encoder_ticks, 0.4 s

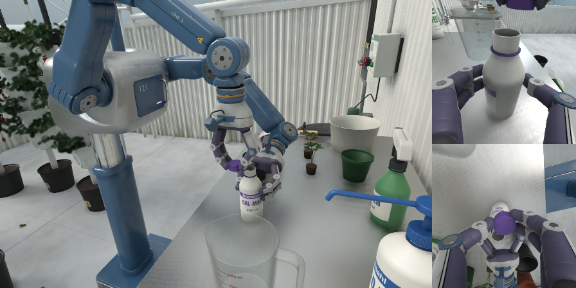R joints 146 1 93 -1 -52 -169, 570 -230 181, 0 0 -100, -98 20 0, 22, tips 0 -21 145, 12 16 146, -12 20 146. L joints 99 -20 52 87 -74 -43, 594 -183 85, -17 -95 -27, -98 18 0, 50, tips 0 33 145, 12 -33 146, -12 -34 146. Torso joints 779. Camera 760 -716 451, -40 83 -39, 91 40 -8
3712,2060,3108,2037,1454,130,22,0,-21,145,12,16,146,-12,20,146,3175,1818,2641,3040,1209,1563,50,0,33,145,12,-33,146,-12,-34,146,779

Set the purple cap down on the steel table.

3697,2167,3194,1912,1552,169,7,0,6,132,12,-2,138,-12,-5,136,3172,1819,2638,3039,1209,1564,63,0,43,145,12,-42,146,-12,-43,146,779
